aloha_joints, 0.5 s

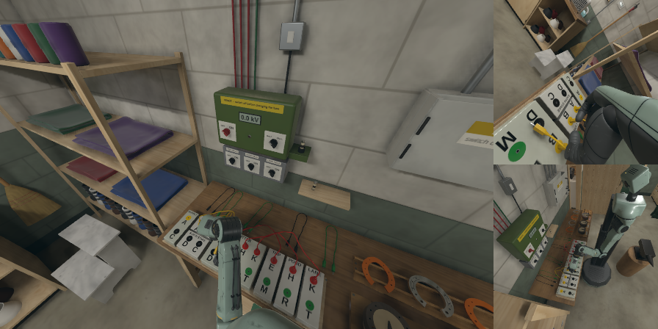R joints 60 4 129 25 -98 -60, 376 -352 140, 1 -35 -94, 100 7 -1, 11, tips 22 35 128, 23 77 131, 8 52 90, -13 49 80. Torso joints 646. Base. Head -62 38. Camera 70 -77 839, 37 -70 -62, -88 -47 0
[1.048, 0.077, 2.250, 0.429, -1.718, -1.041, 0.09, 0.022, 0.035, 0.128, 0.023, 0.077, 0.131, 0.008, 0.052, 0.090, -0.013, 0.049, 0.080, 0.646, 0.000, 0.000, 0.000, -1.083, 0.664]

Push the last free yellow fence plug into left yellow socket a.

[1.112, 0.037, 2.167, 0.515, -1.695, -1.102, 0.09, 0.022, 0.035, 0.128, 0.023, 0.077, 0.131, 0.008, 0.052, 0.090, -0.013, 0.049, 0.080, 0.646, 0.000, 0.000, -0.001, -1.082, 0.664]
